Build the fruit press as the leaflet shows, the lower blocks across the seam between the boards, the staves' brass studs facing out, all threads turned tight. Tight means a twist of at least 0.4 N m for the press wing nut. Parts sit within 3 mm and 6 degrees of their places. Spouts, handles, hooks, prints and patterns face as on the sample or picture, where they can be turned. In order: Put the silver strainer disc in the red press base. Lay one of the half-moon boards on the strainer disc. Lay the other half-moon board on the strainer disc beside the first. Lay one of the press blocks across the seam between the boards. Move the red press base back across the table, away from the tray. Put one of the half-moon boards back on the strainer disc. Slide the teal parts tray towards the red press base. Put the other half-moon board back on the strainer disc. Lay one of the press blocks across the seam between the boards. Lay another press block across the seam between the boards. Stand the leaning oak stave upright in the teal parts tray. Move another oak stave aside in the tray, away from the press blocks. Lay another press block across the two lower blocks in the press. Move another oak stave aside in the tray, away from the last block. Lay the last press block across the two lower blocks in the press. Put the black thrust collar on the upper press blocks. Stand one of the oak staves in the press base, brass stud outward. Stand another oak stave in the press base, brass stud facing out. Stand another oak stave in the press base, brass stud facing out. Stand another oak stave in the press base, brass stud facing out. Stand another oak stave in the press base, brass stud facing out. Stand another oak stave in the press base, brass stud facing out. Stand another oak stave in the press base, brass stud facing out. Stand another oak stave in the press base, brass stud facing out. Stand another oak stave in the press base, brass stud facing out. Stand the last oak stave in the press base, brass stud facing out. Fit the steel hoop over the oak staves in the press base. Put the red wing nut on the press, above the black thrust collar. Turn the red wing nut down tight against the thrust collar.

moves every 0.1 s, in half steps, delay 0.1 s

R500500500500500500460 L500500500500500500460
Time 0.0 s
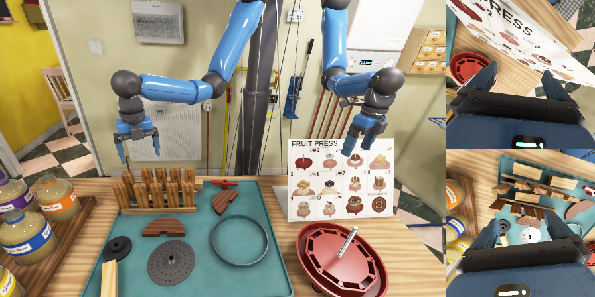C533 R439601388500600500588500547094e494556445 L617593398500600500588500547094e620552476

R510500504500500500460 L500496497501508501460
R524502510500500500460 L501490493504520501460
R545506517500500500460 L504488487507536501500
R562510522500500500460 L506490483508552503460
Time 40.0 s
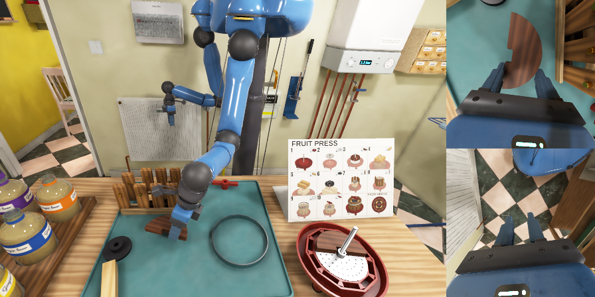C533 R423650553500600500542500409030e500611567 L474643352472596508528500596063e510604423

L586484430500580500500
L589478442499582499500
L589472450497582500500
L592470456499584501500
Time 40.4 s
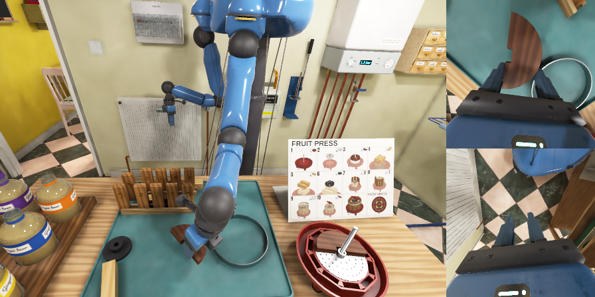C533 R423650553500600500542500409030e499611567 L493640336481596523577500564063e513589402

L593470460500584500500
L593472463499582499500
L592474464499582499500
L595476467499582499500
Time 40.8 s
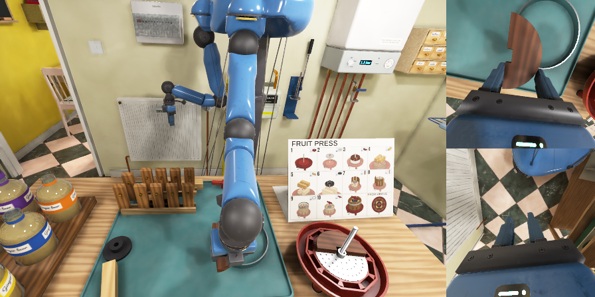C533 R423650553500600500542500409030e500611567 L513633327498596529600500507063e518576390

L596478469499582499500
L599482469500582500500
L603486470500584500500
L607490474499584499500
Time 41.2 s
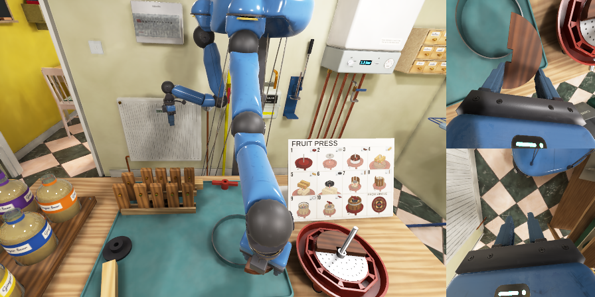C533 R423650553500600500542500409030e500611567 L535629320515596525585500447063e523569386

L612498481499582499500
L616504491499580499500
L616514505499576499500
L606524518499568499500
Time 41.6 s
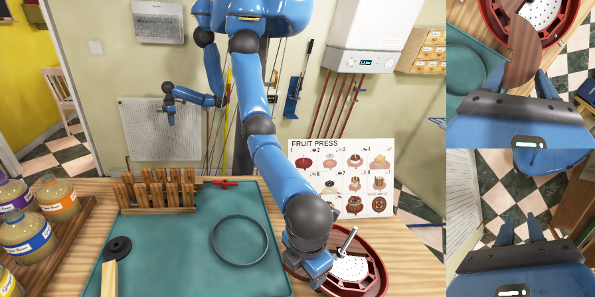C533 R423650553500600500542500409030e499611567 L559628316527596511538500408063e532573389

L586528527500554500500
L562526528500540500500
L538522521499522499500
L518516513499508499500
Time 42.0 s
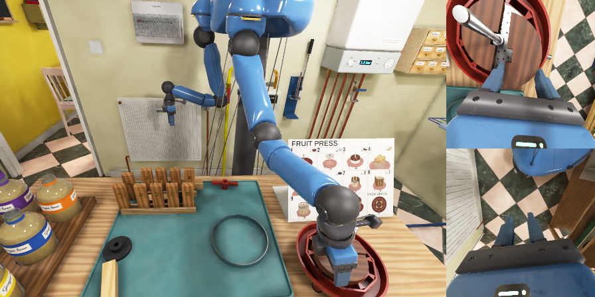C533 R424650553500600500542500409030e499611567 L579633322529596499497500400063e540583399

L509510506
hold
L501500501
hold
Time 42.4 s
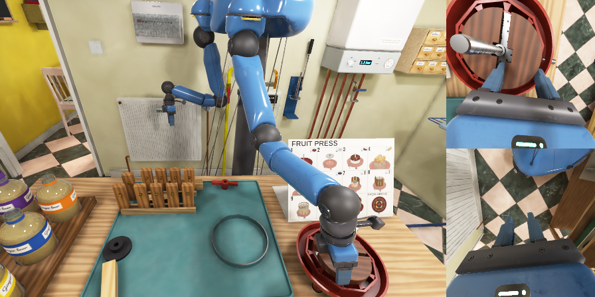C533 R423650553500600500542500409030e499611567 L581636323529596497494499400063e540586401

hold
hold
L500506500
L500512500
L500512500
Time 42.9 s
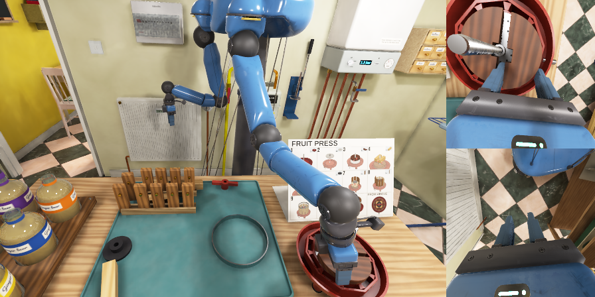C533 R423650553500600500542500409030e499611567 L582637323529596497494499400063e540586401

L500508500500502500510
L499504501500502500508
hold
hold
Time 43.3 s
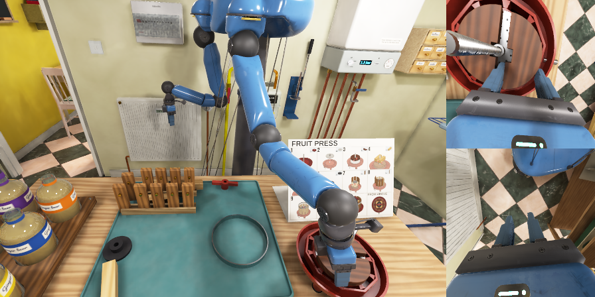C533 R423650553500600500542500409030e499611567 L581639323529596497493499400066e540586401

L501500499503500500500
L501496499508500500500
L500492500516500499500
L500490500523500497500
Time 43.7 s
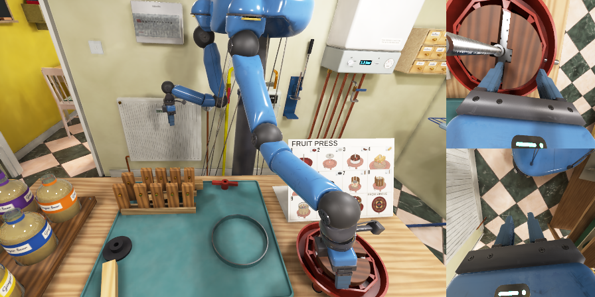C533 R423650553500600500542500409030e499611567 L582638323529596502493504400071e541584400

L500490500525500497500
L500490503518500499500
L503494508510500499500
L504498513506500500500
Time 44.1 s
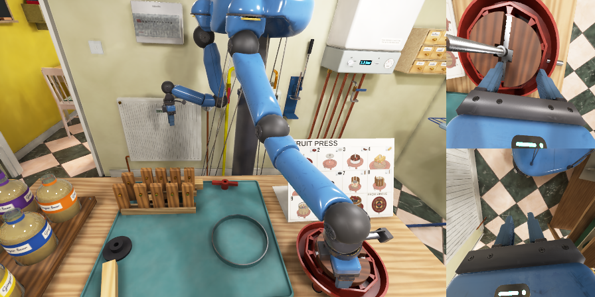C533 R423650553500600500542500409030e500611567 L582637324531594516493519402071e542573391

L506498517
L506498517
L504500516
hold
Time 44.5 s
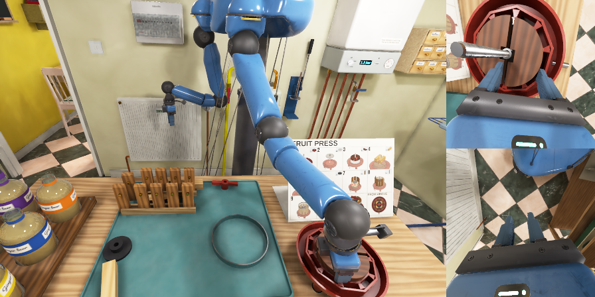C533 R423650553500600500542500409030e499611567 L583636327531594518493521402071e542575393

hold
hold
L499490493500498500474
L494484486
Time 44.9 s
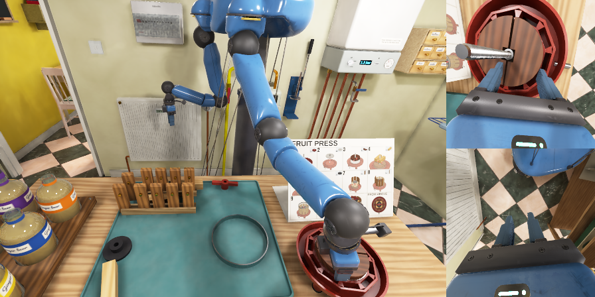C533 R423650553500600500542500409030e499611567 L583636328531593518493521402071e542577394

L477486486500494500500
L455492492500486503500
L426494495500476506500
L405494496497466508500
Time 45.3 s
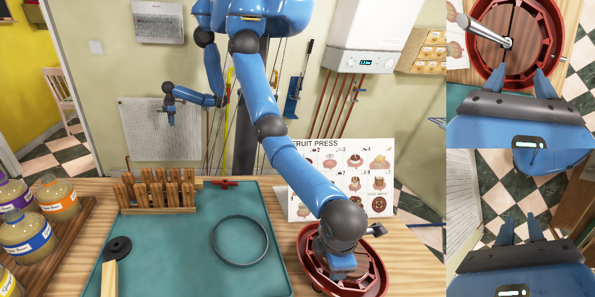C533 R423650553500600500542500409030e500611567 L576634325528594520501521402052e540573391

L388496496496456510500
L377498499496450513500
L373496498493444513500
L374498496493440513500
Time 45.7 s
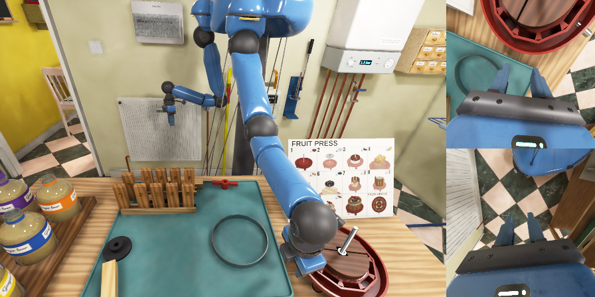C533 R423650553500600500542500409030e499611567 L551633324513596524532519407045e533573389

L373498495492436514500
L371500496489432511500
L370500498487430510500
L370500498484430510500
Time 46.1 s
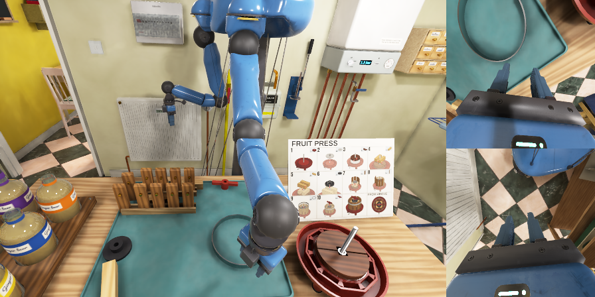C533 R423650553500600500542500409030e499611567 L522633323494598518572516432045e524577391

L371502496483432509500
L374506499484432507500
L377508499484432504500
L378510500484434501500
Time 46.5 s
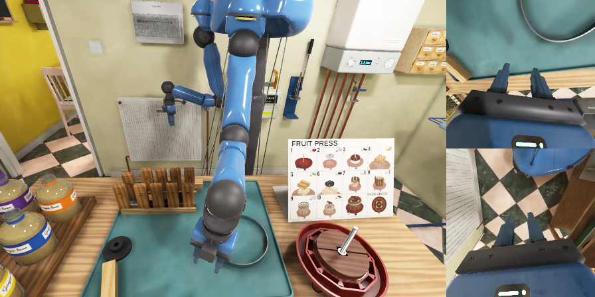C533 R423650553500600500542500409030e499611567 L494634322485599500596515475045e514587399

L380512502486438500500
L380514502487442499500
L383512502487446496500
L383514502489452497500
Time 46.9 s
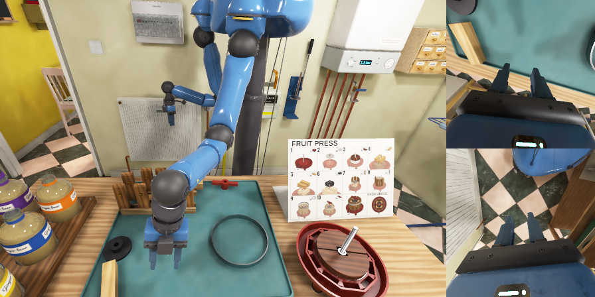C533 R423650553500600500542500409030e499611567 L468636322490598483598513518045e502590406

L385516505492464497500
L390516506494478497500
L404514506497488500500
L424512506
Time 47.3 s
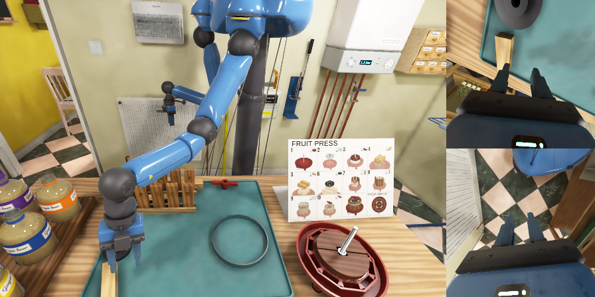C533 R423650553500600500542500409030e500611567 L443640322498597476591512540045e487584405

L452512503
L473508502
L489504500
L494502500
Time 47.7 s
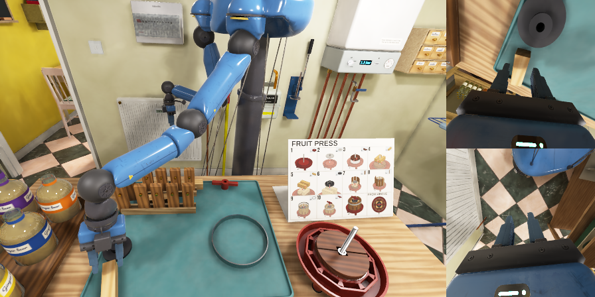C533 R423650553500600500542500409030e500611567 L433642323498597476590512541045e479576403

hold
hold
hold
L500518500
L500536500
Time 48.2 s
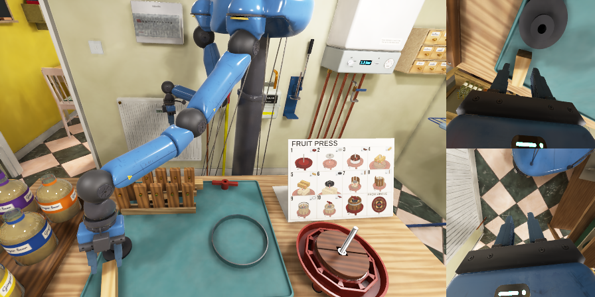C533 R423650553500600500542500409030e500611567 L433643323497597476590512541045e478575403

L499534499
L499524499
L500512500
hold
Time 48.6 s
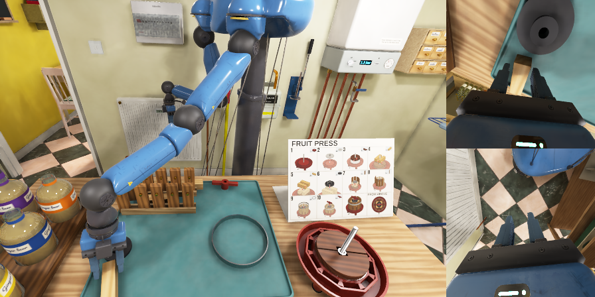C533 R423650553500600500542500409030e500611567 L432649323497597476590512541045e477571400

hold
L500500500500500500460
L500500500500500500460
L500498500500500500460
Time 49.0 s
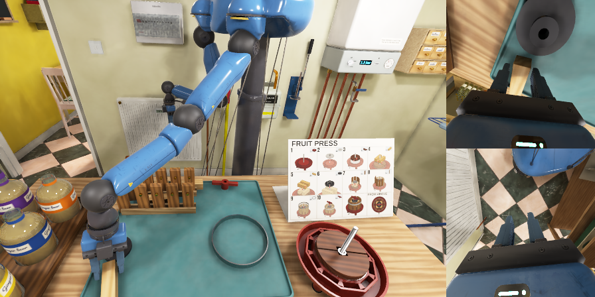C533 R423650553500600500542500409030e499611567 L432650323497597476590512541045e477571400

L500498500500500500460
L501500501500500500490
L500500500500500500490
L500500500500500500490
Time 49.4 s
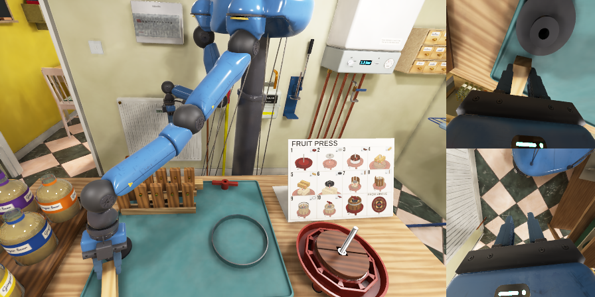C533 R423650553500600500542500409030e499611567 L432650323497597476590512541032e477571401

hold
hold
hold
hold
R500496500 L500496500
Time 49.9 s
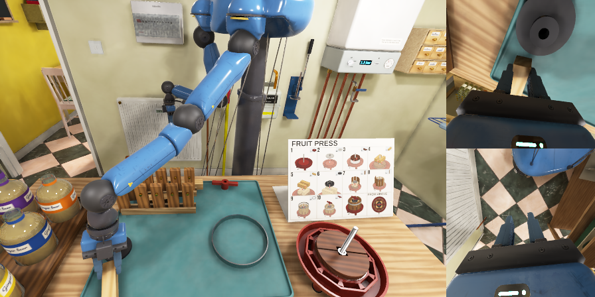C533 R423650553500600500542500409030e499611567 L432650323498597476590512541032e477571400

R500488500e500488500 L500488500e501492501
R500476500e500474500 L500476500e500474500
R500464500e500462500 L501462501e500464500
R501454501e499458499 L501452501e503464503
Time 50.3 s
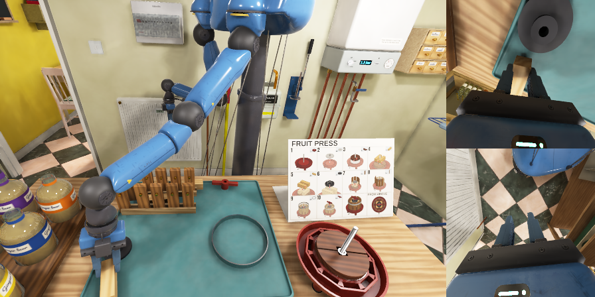C533 R423646553500600500542500409030e499609567 L432646323497597476590512541032e477569400

R501448501e497458500 L501446501e501466504
R500450500e497460500 L500450500e501464504
R500456500e497460500 L500456500e500462500
R500460500e499460499 L500458500e500460500
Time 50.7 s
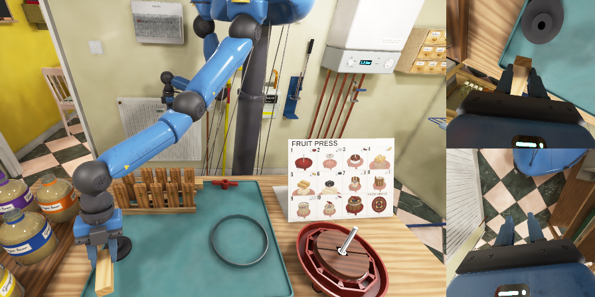C533 R423635553500600500542500409030e499600567 L432635323497597476590512541032e478561401

R500462500e500460500 L500462500e500458500
R500462500e500460500 L500462500e500458500
R500460500e500460500 L500458500e500460500
R500460500e500460500 L500458500e500460500
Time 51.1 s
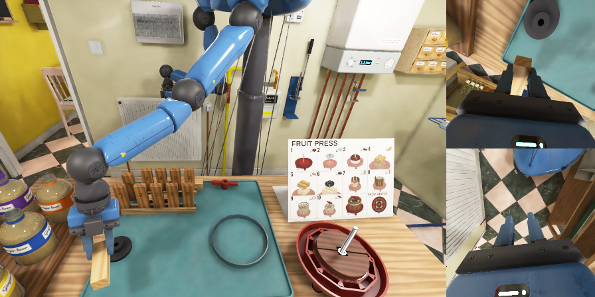C533 R423626553500600500542500409030e499591567 L432627323497597476590512541032e477552401

R500462500e500460500 L500460503e500460500
R501462501e501458499 L500460500e500460500
R501458501e500460500 L500458500e500460500
R500460500e500460500 L500460500e500460500
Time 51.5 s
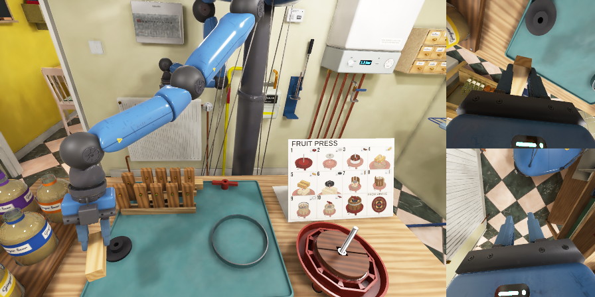C533 R423618553500600500542500409030e499582567 L432618323497597476590512541032e477543401

R500464500e500460500 L501464501e500460500
R500470500e503458500 L500468500e497454497
R500480500e503468500 L500480500e496460496
L500492500
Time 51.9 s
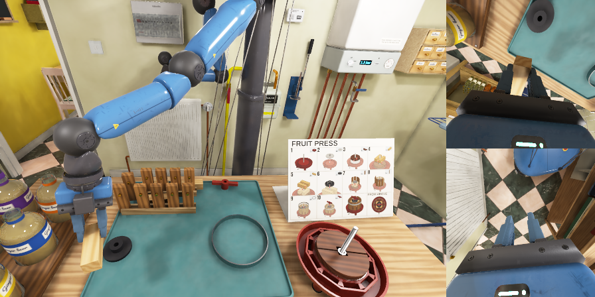C533 R423610553500600500542500409030e499573567 L432610323497597476590512541032e477534401

hold
hold
hold
hold
L517498503
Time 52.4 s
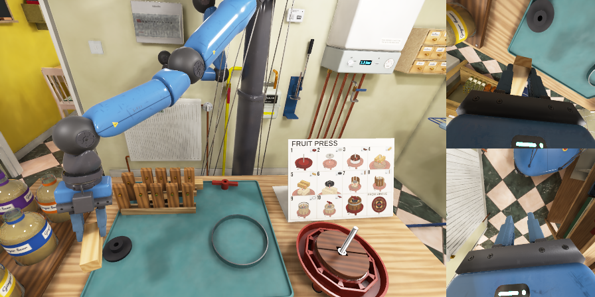C533 R423610553500600500542500409030e499571567 L432610323497597476590512541032e477531400

L537498503
L559502505500502500500
R501498501 L579504505500504500500
L596508508500506497500
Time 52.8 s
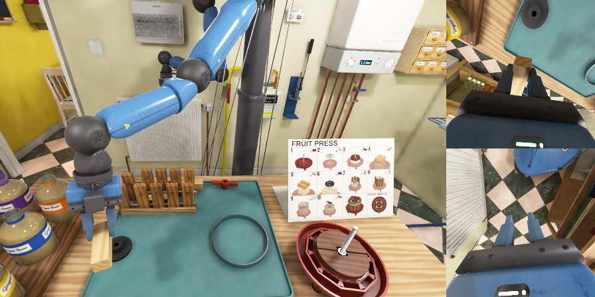C533 R423610553500600500542500409030e499571567 L440610323497597476591512540032e483541404

L609510509500508497500
L616512511500510497500
L617514512501512496500
L617514512501512496500
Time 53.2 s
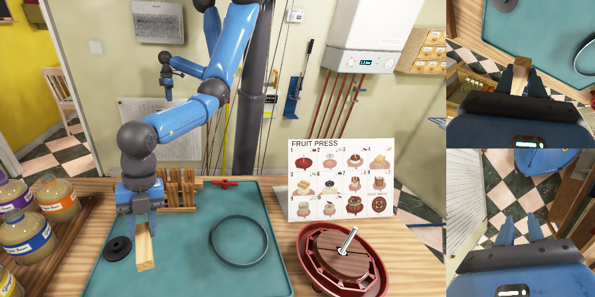C533 R423610553500600500542500409030e499571567 L463613326497597476593511535032e497555413

L617514509501512496500
L617512509501512496500
L619512508501512496500
L617512507500514497500
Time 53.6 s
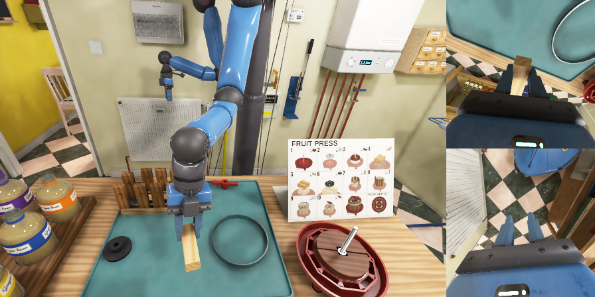C533 R423610553500600500542500409030e499571567 L489616328497597478596508526032e509562419

L617510507500514497500
L619510511501514496500
L619512514501514496500
L617514515500514494500
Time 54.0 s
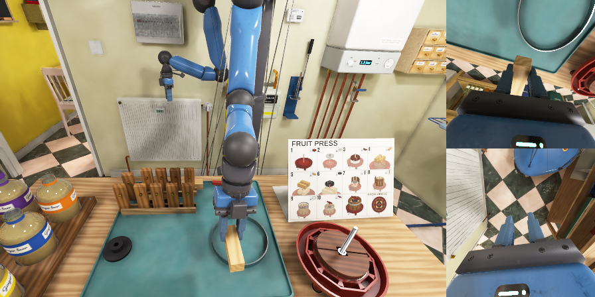C533 R423610553500600500542500409030e499571567 L515618330497598479599506515032e519565423

L616514517499514496500
L616512517500512497500
L613514517501512496500
L615514518500512494500
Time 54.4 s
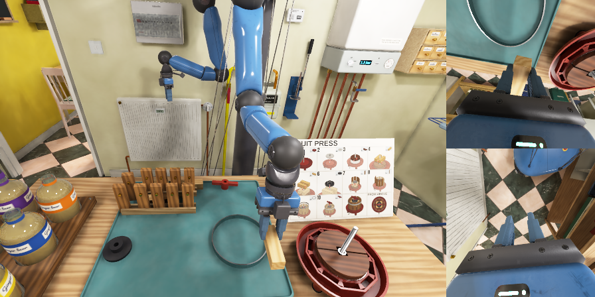C533 R423610553500600500542500409030e499571567 L541622334497598479600504505032e528565425

L617516518499512496500
L615516518500510497500
L608514517500508497500
L588512514500508497500
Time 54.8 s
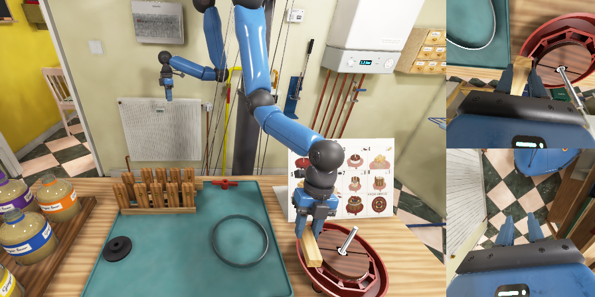C533 R423610553500600500542500409030e499571567 L566625339498598479600501496032e537564425

L569512512
L547510507500502497500
L527508504
L511504503500502500500
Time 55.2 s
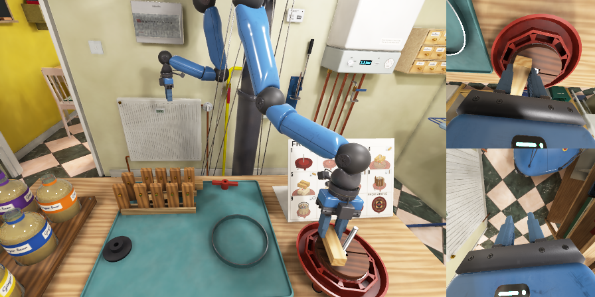C533 R424610553500600500542500409030e499571567 L582628341498598479600500492032e544561423

L504502501
hold
L500498500
L500498500
hold
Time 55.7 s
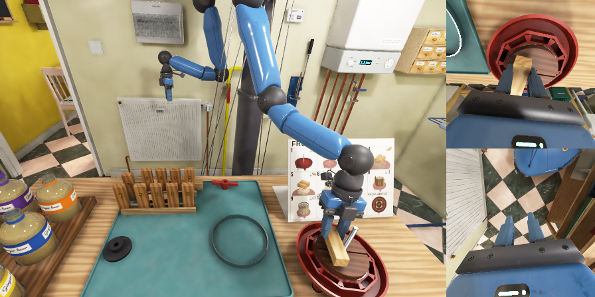C533 R423610553500600500542500409030e499571567 L584629342498598479600500491032e545560422

hold
L500502500500500506500
L503504500501500513500
L503506500500500517500
L504504499500502517500
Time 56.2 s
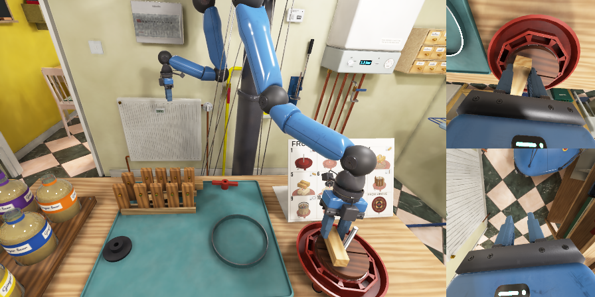C533 R423610553500600500542500409030e499571567 L584630342493598480599505491032e547559421

L503506500
L501508499500500503510
L499506501500500500508
L499502501500500500500
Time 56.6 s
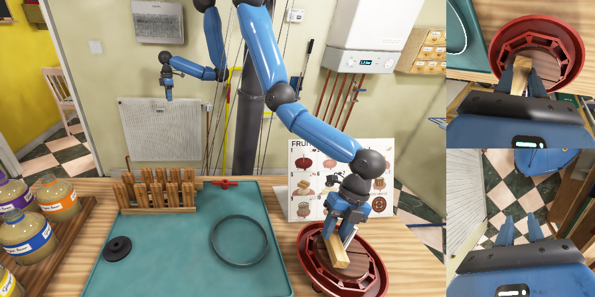C533 R424610553500600500542500409030e499571567 L585631341486597480599513490032e550556418

hold
hold
hold
hold
